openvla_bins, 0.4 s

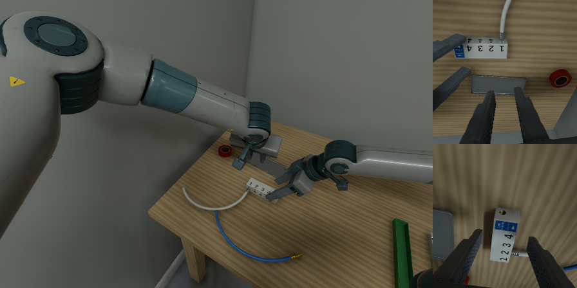R 204 157 723, -42 47 78, -55 55 -63, 70. L 131 43 680, 20 35 91, -92 -26 30, 30. Camera 1449, 0 -75 -66

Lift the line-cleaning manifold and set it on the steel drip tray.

124 140 143 128 128 128 140 128 128 128 128 128 128 59
